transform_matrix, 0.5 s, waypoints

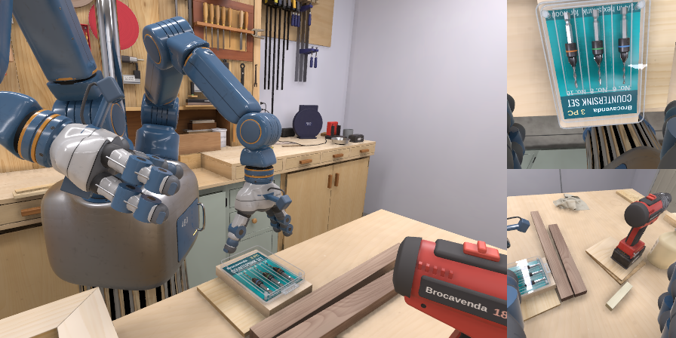R 308 -447 297, 89 23 -39, 28 -95 8, 115, tips 0 -72 116, 15 70 117, -15 70 117. L 402 -204 113, 2 -5 -100, -69 -72 2, 115, tips 0 72 116, 15 -71 117, -15 -70 117. Camera 456 -774 403, -11 96 -25, 99 12 2
right matrix: 0.353 0.285 0.891 0.308 0.185 -0.955 0.232 -0.447 0.917 0.083 -0.390 0.297; gripper: 0.115; thumb: 0.000 -0.072 0.116; index: 0.015 0.070 0.117; middle: -0.015 0.070 0.117
left matrix: 0.722 -0.691 0.022 0.402 -0.690 -0.722 -0.051 -0.204 0.051 0.021 -0.998 0.113; gripper: 0.115; thumb: 0.000 0.072 0.116; index: 0.015 -0.071 0.117; middle: -0.015 -0.070 0.117

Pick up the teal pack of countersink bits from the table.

right matrix: 0.723 0.079 0.686 0.349 -0.169 -0.943 0.288 -0.369 0.669 -0.324 -0.669 0.223
left matrix: 0.452 -0.882 0.129 0.429 -0.750 -0.455 -0.480 -0.089 0.482 0.120 -0.868 0.203
